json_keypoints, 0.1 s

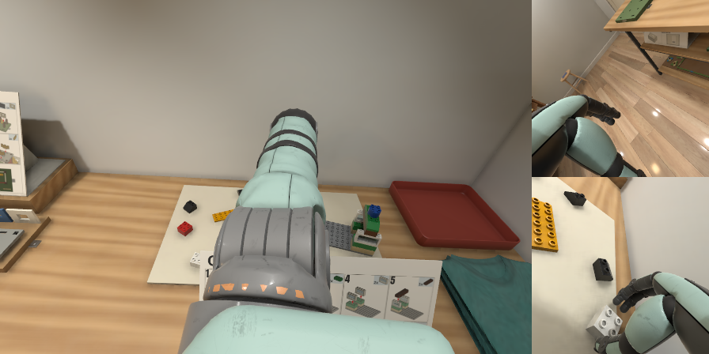R 66 -790 839, 0 1 -100, 91 -42 0, 42, tips 13 12 104, 20 67 105, 6 67 105. L 306 152 921, -5 0 -100, -100 0 5, 81, tips 13 10 103, 18 -89 104, 3 -89 105. Base. Head -84 38. Camera 34 -89 1445, 4 -78 -62, -99 -11 7
{"right": {"points": [65.7, -790.3, 959.3, 37.5, -776.4, 839.4, 93.8, -802.7, 839.2], "thumb": [12.8, 11.9, 104.5], "index": [20.2, 66.6, 104.9], "middle": [5.6, 66.6, 104.9]}, "left": {"points": [312.2, 152.2, 1041.1, 255.8, 152.1, 923.9, 356.3, 152.1, 918.7], "thumb": [12.7, 10.3, 103.3], "index": [17.8, -89.0, 104.3], "middle": [3.5, -89.5, 105.3]}, "base": [0.0, 0.0, 0.000], "head": [-1.465, 0.664]}

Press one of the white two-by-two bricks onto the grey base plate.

{"right": {"points": [65.7, -790.5, 950.3, 41.9, -778.9, 830.3, 89.1, -801.0, 830.2], "thumb": [12.8, 17.3, 104.5], "index": [20.2, 61.9, 104.9], "middle": [5.6, 61.9, 104.9]}, "left": {"points": [312.5, 152.4, 1041.0, 256.0, 152.3, 923.8, 356.4, 152.3, 918.5]}, "base": [0.0, -0.2, 0.000]}
